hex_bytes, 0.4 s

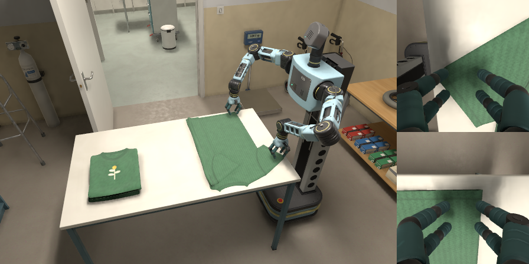R 225 1178 1692, -1 100 -1, 97 1 24, 36, tips 18 -26 131, 19 26 131, -19 26 131, -19 -26 131. L 454 1179 1236, -1 100 -1, -97 -1 -23, 40, tips 18 28 131, 19 -28 131, -19 -28 131, -19 28 131. Base. Camera 1215, -1 63 78, 100 2 0

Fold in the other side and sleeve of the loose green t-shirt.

8008038D57D5818800ACA80080080080080080080080080080080080080780B8DA81E806802A3F800800800800800800800800800800800800800800800
